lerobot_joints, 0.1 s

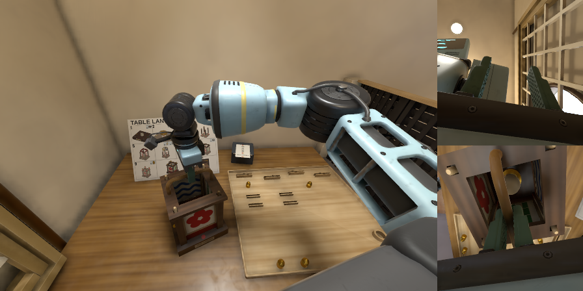R joints 112 18 -99 89 103 -85 -28, 461 -50 1099, -1 0 -100, 99 13 -1, 11. L joints -45 -2 2 117 2 88 6, 119 266 1050, 48 5 88, 4 100 -7, 52. Torso joints 512. Base. Camera 103 -26 1455, 78 -25 -57, -30 -95 0
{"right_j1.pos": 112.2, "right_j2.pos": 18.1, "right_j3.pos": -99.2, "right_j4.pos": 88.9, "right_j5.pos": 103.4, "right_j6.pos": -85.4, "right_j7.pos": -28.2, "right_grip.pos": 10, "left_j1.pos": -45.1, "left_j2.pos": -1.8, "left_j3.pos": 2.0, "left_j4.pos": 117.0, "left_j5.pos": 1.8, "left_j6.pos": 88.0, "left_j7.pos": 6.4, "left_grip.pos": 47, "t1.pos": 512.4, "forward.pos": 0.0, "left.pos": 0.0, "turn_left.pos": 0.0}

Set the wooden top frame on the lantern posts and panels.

{"right_j1.pos": 112.1, "right_j2.pos": 18.1, "right_j3.pos": -99.2, "right_j4.pos": 88.8, "right_j5.pos": 103.4, "right_j6.pos": -85.4, "right_j7.pos": -28.3, "right_grip.pos": 0, "left_j1.pos": -45.1, "left_j2.pos": -1.8, "left_j3.pos": 2.0, "left_j4.pos": 117.0, "left_j5.pos": 1.8, "left_j6.pos": 87.9, "left_j7.pos": 6.4, "left_grip.pos": 47, "t1.pos": 512.5, "forward.pos": 0.0, "left.pos": -0.1, "turn_left.pos": 0.0}
